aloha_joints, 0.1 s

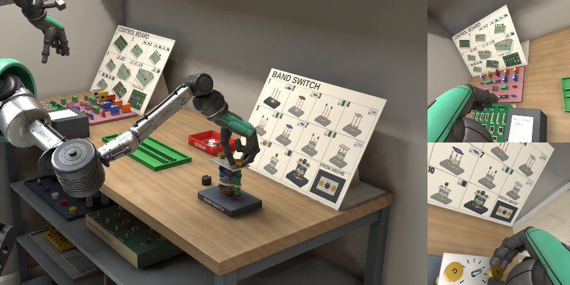R joints -46 53 84 101 55 -83 29, 248 -725 971, 0 1 -100, 48 -88 -1, 13, tips 14 34 124, 23 62 125, 6 63 125, -10 40 63, -21 39 57. L joints 121 13 -81 90 -105 96 -105, 506 -67 1128, 0 0 -100, -100 0 0, 96, tips 15 12 123, 21 -106 124, 4 -106 125, -13 -107 122, -28 -104 102. Torso joints 209. Base. Camera -1091 -1107 1525, 89 30 -34, 32 -95 1
[2.115, 0.222, -1.408, 1.566, -1.834, 1.669, -1.831, 1.00, 0.015, 0.012, 0.123, 0.021, -0.106, 0.124, 0.004, -0.106, 0.125, -0.013, -0.107, 0.122, -0.028, -0.104, 0.102, -0.804, 0.932, 1.469, 1.756, 0.951, -1.456, 0.512, 0.14, 0.014, 0.034, 0.124, 0.023, 0.062, 0.125, 0.006, 0.063, 0.125, -0.010, 0.040, 0.063, -0.021, 0.039, 0.057, 0.209, 0.000, 0.000, 0.000]

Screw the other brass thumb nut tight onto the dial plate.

[2.115, 0.223, -1.408, 1.566, -1.834, 1.668, -1.832, 1.00, 0.015, 0.012, 0.123, 0.021, -0.106, 0.124, 0.004, -0.106, 0.125, -0.013, -0.107, 0.122, -0.028, -0.104, 0.102, -0.824, 1.045, 1.399, 1.760, 0.742, -1.683, 1.070, 0.00, 0.017, 0.051, 0.118, 0.022, 0.053, 0.122, 0.005, 0.054, 0.121, -0.010, 0.040, 0.061, -0.021, 0.040, 0.055, 0.209, 0.000, 0.000, 0.000]
